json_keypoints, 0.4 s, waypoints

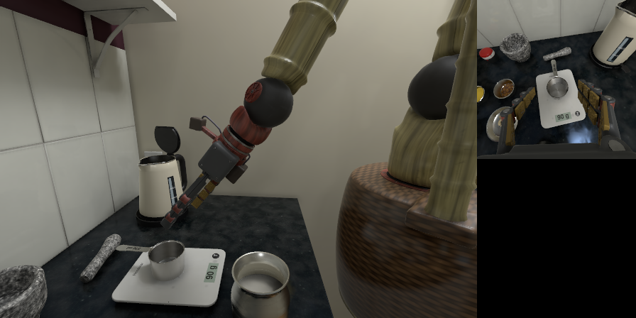R 334 455 182, 50 40 -77, 61 -79 -1, 96. Camera -79 620 400, 77 -59 -25, -61 -79 -1
{"arm": {"points": [274.1, 407.0, 274.8, 297.9, 500.9, 183.1, 369.3, 409.3, 181.5]}}

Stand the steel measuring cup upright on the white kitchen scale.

{"done": true}
